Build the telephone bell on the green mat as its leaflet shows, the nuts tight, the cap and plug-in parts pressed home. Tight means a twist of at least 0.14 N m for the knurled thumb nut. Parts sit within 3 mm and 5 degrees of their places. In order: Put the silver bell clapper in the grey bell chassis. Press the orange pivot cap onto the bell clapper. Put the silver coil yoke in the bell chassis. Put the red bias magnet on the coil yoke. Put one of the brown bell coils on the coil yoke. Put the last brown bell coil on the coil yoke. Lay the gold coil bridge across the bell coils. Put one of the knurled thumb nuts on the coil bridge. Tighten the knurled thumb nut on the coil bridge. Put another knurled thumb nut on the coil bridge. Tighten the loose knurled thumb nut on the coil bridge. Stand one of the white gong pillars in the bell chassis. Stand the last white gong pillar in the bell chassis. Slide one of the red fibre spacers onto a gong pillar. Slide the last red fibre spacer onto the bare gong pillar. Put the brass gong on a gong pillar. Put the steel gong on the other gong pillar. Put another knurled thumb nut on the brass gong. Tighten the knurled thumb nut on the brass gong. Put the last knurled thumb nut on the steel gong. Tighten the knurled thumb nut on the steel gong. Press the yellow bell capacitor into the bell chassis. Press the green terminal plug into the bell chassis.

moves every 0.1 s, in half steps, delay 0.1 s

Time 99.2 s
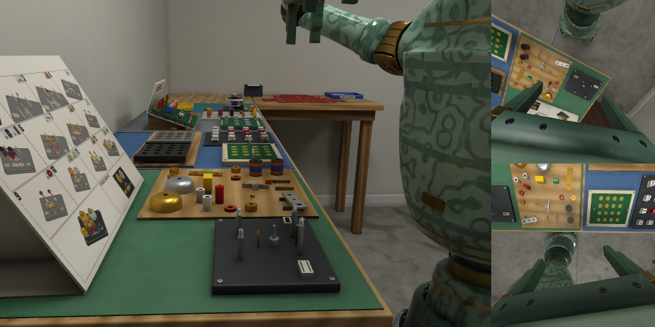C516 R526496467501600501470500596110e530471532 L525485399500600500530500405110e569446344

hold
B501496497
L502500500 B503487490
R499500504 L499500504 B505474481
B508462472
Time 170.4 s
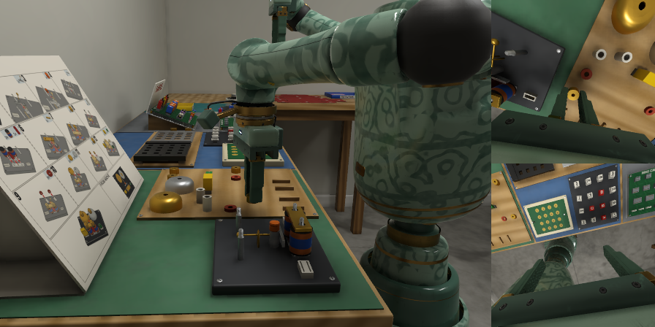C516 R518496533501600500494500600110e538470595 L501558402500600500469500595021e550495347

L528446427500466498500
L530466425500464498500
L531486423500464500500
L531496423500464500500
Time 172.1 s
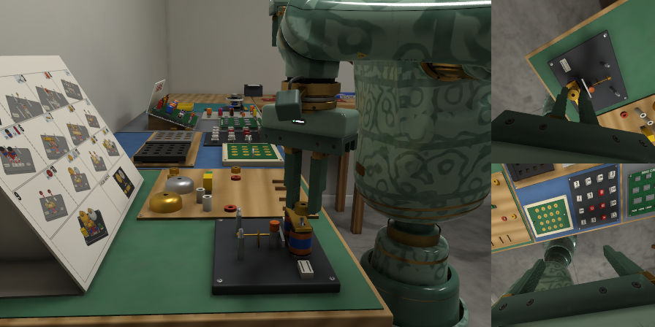C516 R518496533501600500494500600110e538470595 L515550364500600500420500560021e582496337

L500510500
L500510500
L500510500
L500510500
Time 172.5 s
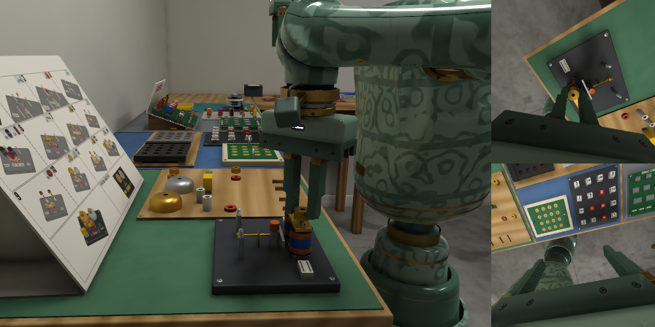C516 R518496533501600500494500600110e538470595 L515552364500600500420500560021e582496337

hold
hold
hold
L500502500500546500500
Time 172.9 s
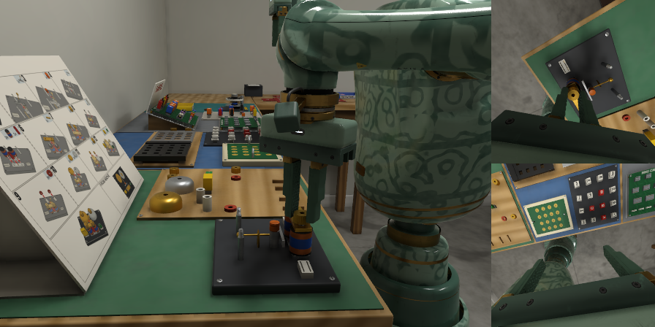C516 R518496533501600500494500600110e538470595 L515553364500600500420500560021e582497337

L500502500500592500500
L500504500500608500500
L500504500500610500500
L500504500500612500500
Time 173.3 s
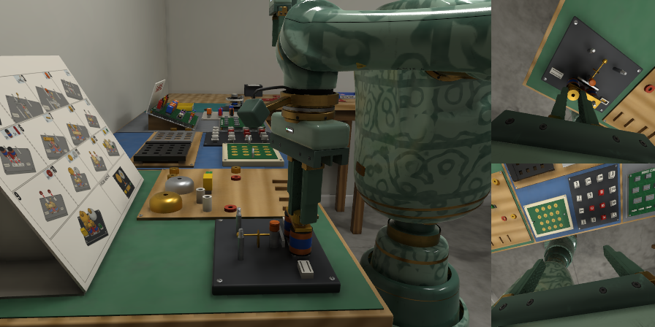C516 R518496533501600500494500600110e538470595 L515553364500600500471500596021e582497337

L500504500500612500500
L500504500500612500500
L500504500500612500500
L500504502500612500500
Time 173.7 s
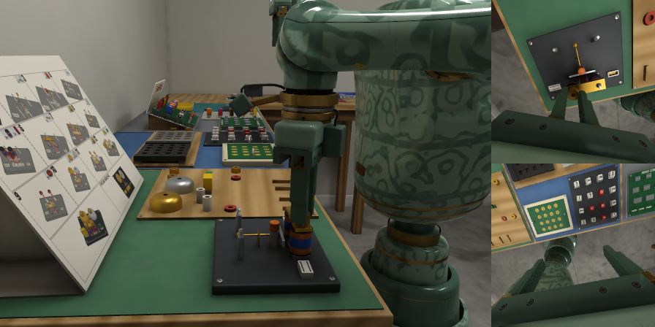C516 R518496533501600500494500600110e538470595 L515553364500600500551500586021e582497337

L500504502500612500500
L500504502500612500500
L502504502500612500500
R500500500 L502504502500612500500
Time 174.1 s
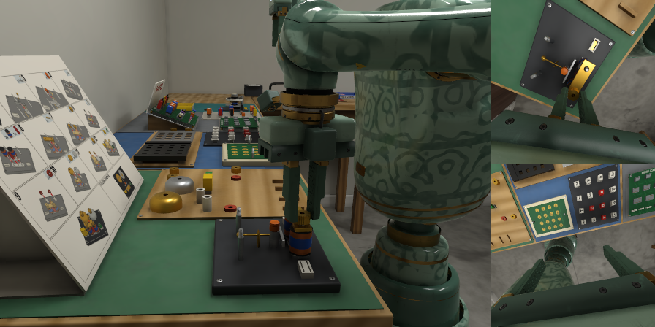C516 R518496533501600500494500600110e538470595 L515553364500600499599500511021e582497337

L502504502500612498500
L502504502500610498500
L502504502502610498500
L502504502502612498500e498494498
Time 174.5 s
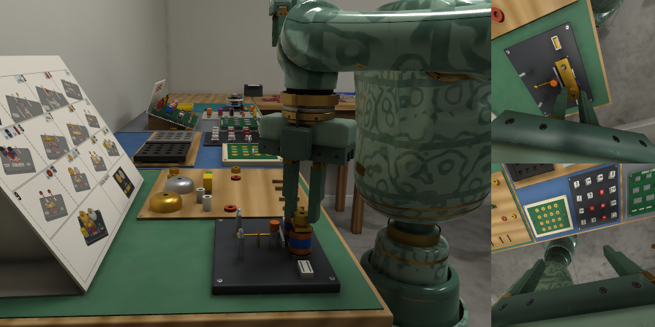C516 R518497533501600500494500600110e538470595 L515553364500600499576500434021e582497337

L502504502500604500500
L502504502500566500500
L502504502500524498500
hold
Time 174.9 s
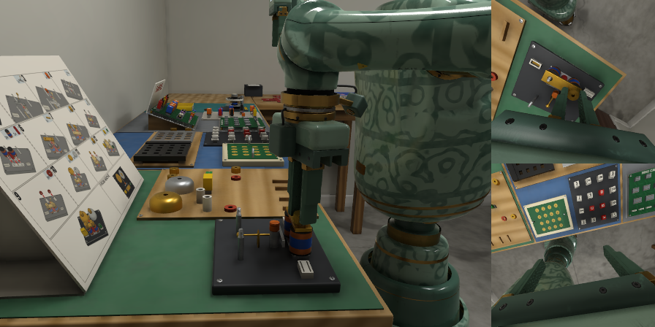C516 R518497533501600500494500600110e539470595 L515553364500600499535500407021e582496337

hold
L500500500500500500500
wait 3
L500500500500500500510
L500500500500500500508
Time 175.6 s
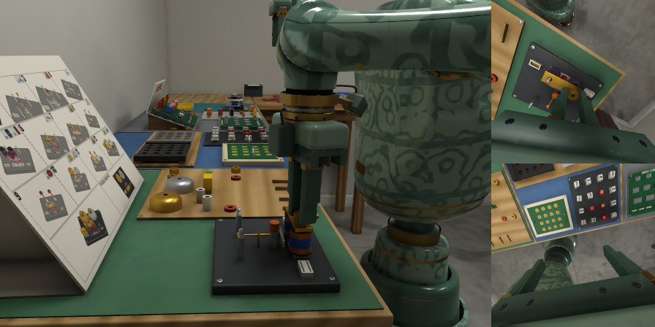C516 R518496533501600500494500600110e539470595 L515553364500600499535499406023e582496337

L502500500500498500500
L502500502500464500500
L502500502500420500500
L500500500500396500500
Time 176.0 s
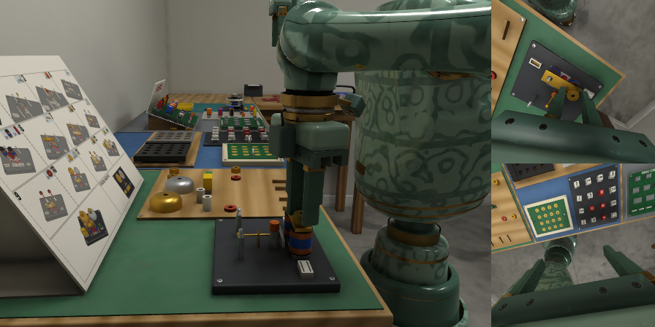C516 R518496533501600500494500600110e539470595 L515554364500600499552499415029e582496337

L500500500500390500500
L502500500500390500500
L502498500500390502500
L502498500500390502500
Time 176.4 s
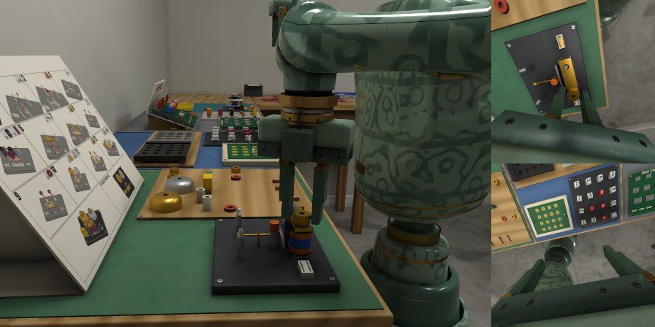C516 R518496533501600500494500600110e539470595 L515554364501600499595499470029e581497337

L500498500500390500500
L500500500500390500500
L500500502500390502500
L502500502500390500500
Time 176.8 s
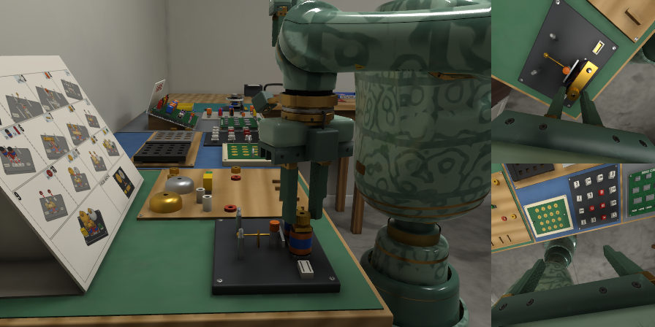C516 R518497533501600500494500600110e539470595 L515554364500600499581500558029e582497337

L502498500500390500500
L500498500500390500500
L500498500500390502500
L500500500500390500500
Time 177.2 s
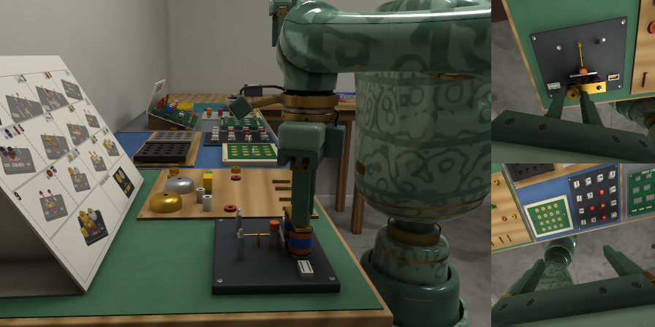C516 R518497533501600500494500600110e539470595 L515553364500600500512500599029e582497337

L500500500500390500500
L500498500500390500500
L502498500500390500500
L502498500500390500500
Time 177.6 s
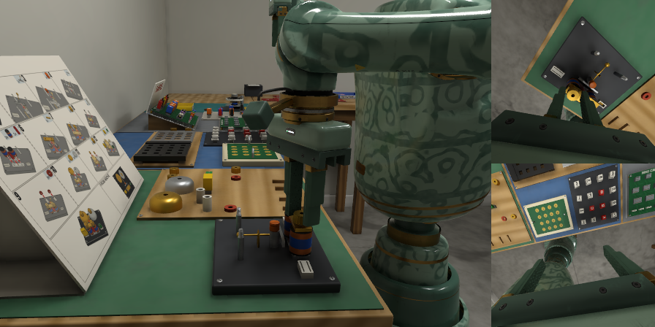C516 R518497533501600500494500600110e539470595 L515553364500600500435500576029e582497337

L500500502500390500500
L500498500500390500500
L500500500500390500500
L500498500500390500500e498494498
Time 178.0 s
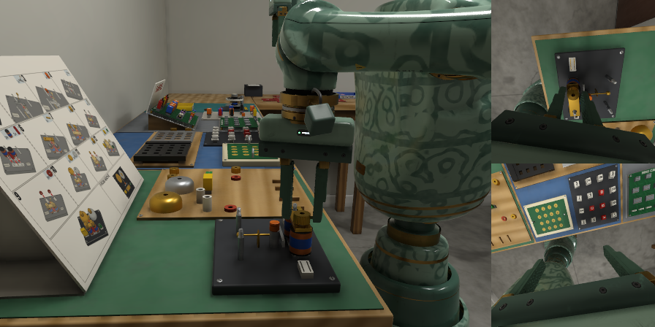C516 R518497533501600500494500600110e539470595 L515553364500600500401500514029e582498337

L502498500500390500500
L502498500500390500500
L502502502500390500500
L500500500500390500500
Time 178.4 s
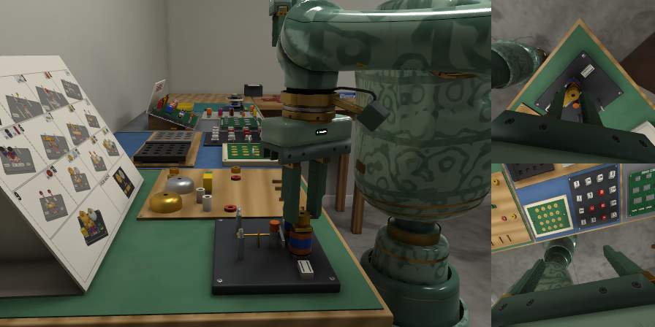C516 R518497533501600500494500600110e539470595 L515553364500600500430500429029e582497337

L500498500500394500500
L500498500500428500500
L500498500500470500500
hold
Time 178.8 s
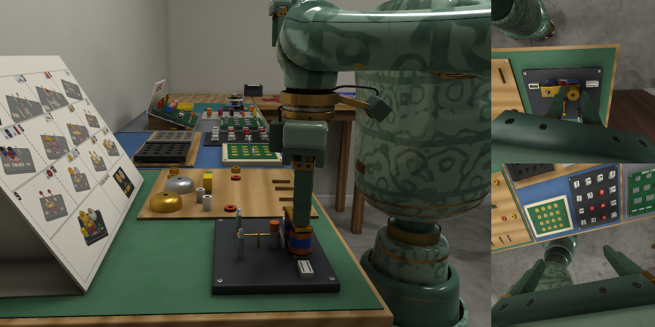C516 R518497533501600500494500600110e539470595 L515553364500600499483499401029e582497337

L502500500500500500488
hold
hold
hold
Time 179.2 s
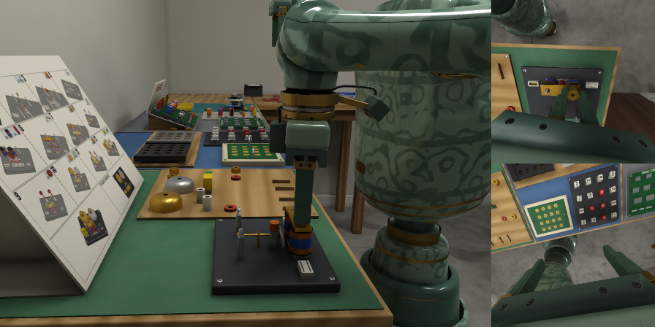C516 R518497533501600500494500600110e539470595 L515553364500600499486499401021e582497337

L500500502500504500500
L500500502500538500496
L500500500500580500500
L502500500500604500500
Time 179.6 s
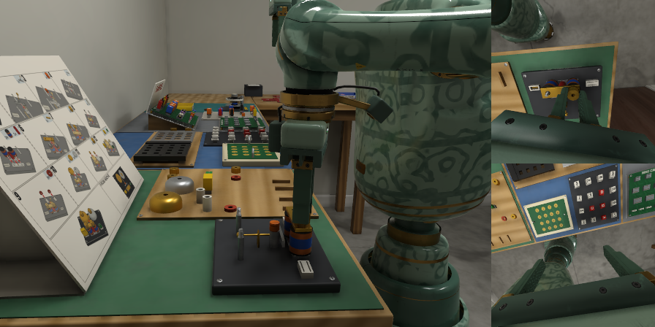C516 R518496533501600500494500600110e539470595 L515553364500600499467500406021e582497337

L502500500500610500500
L502500502500610500500
L500500502500610500500
L500500502500610500500
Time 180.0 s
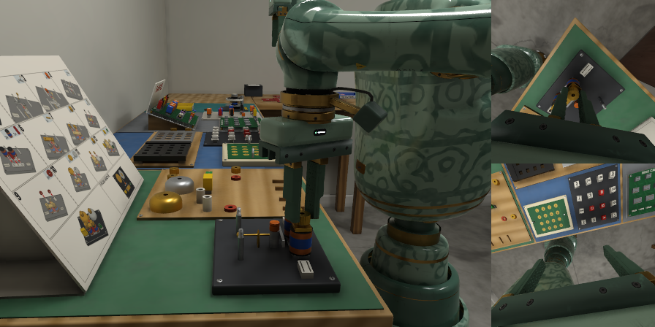C516 R518497533501600500494500600110e539470595 L515553364500600500408500460021e582497337

L502500502500610500500
L502500502500612500500
L502500502500610500500
L502500502500610500500
